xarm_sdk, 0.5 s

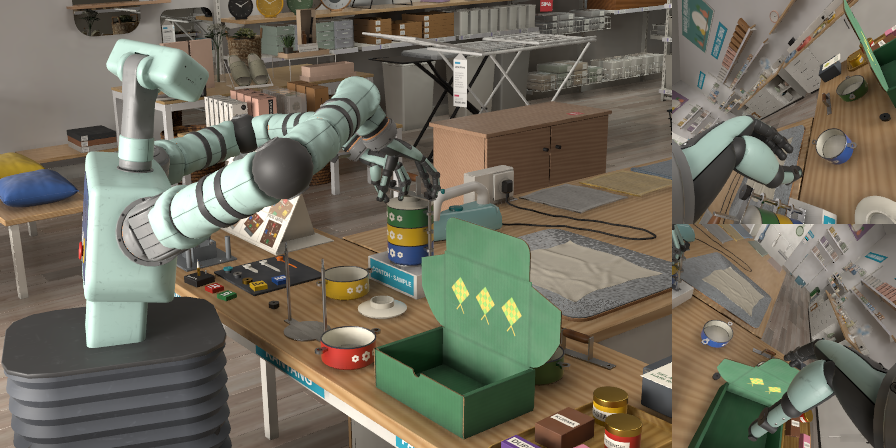R 519 -221 364, 0 0 -100, 100 0 0, 81, tips 13 -10 103, 18 89 104, 3 90 105. L 598 87 272, 18 -10 -98, -86 47 -20, 19, tips 13 -24 105, 18 -55 106, 4 -55 105. Base. Camera -42 -1782 812, 25 92 -29, 96 -27 -4
right.set_servo_cartesian([519.1, -220.9, 364.1, -180.0, 0.0, 89.9])
right.set_gripper_position(850)
right.move_thumb(12.6, -10.3, 103.3)
right.move_index(17.8, 89.0, 104.3)
right.move_middle(3.4, 89.6, 105.3)
left.set_servo_cartesian([598.3, 87.4, 272.3, -168.2, 0.0, -118.9])
left.set_gripper_position(199)
left.move_thumb(12.9, -23.8, 104.7)
left.move_index(17.6, -55.4, 105.7)
left.move_middle(3.6, -55.0, 105.4)
base.move(0.0, 0.0, 0.0)

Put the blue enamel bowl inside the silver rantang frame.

right.set_servo_cartesian([519.2, -220.8, 364.1, -180.0, 0.1, 89.9])
left.set_servo_cartesian([619.7, 67.9, 235.9, -168.2, 0.0, -119.0])
left.set_gripper_position(200)
left.move_thumb(12.8, -23.6, 104.7)
left.move_middle(3.6, -54.1, 104.9)
base.move(0.0, 0.1, 0.0)
